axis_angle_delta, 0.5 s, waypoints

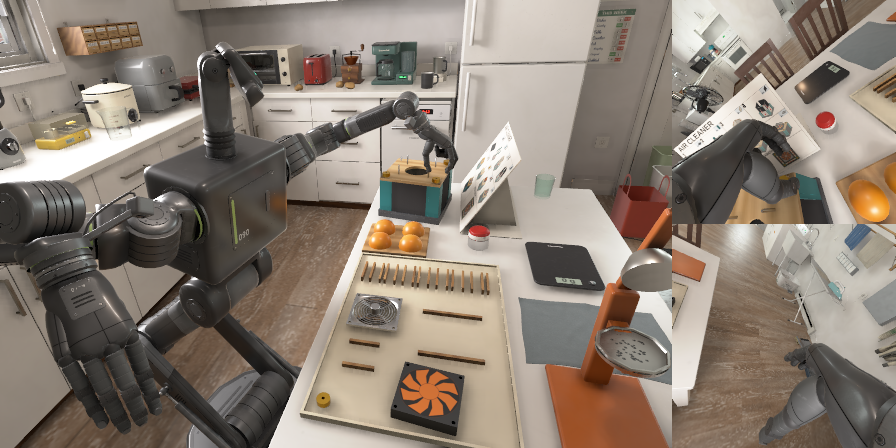R 274 -455 1068, 0 0 -100, 94 -35 0, 96, tips 15 -12 123, 21 106 124, 4 106 125, -13 107 122, -28 104 102. L 350 595 967, 1 0 -100, -96 -26 -1, 40, tips 15 -19 125, 23 -74 125, 6 -75 125, -10 -40 66, -21 -39 59. Base. Camera 676 -637 1452, -44 76 -47, 88 47 -6

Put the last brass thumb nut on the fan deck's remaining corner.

right position: 0.0 0.0 0.0
left position: 5.5 -19.7 -2.3; rotation: -0.02 0.02 -1.00 8.5; gripper: 4.0; thumb: 0.0 0.0 0.0; index: 0.0 -0.1 0.0; middle: 0.0 0.0 0.0; ring: 0.0 0.0 -0.1; little: 0.0 0.0 0.0
base: 0.0 0.0 0.0
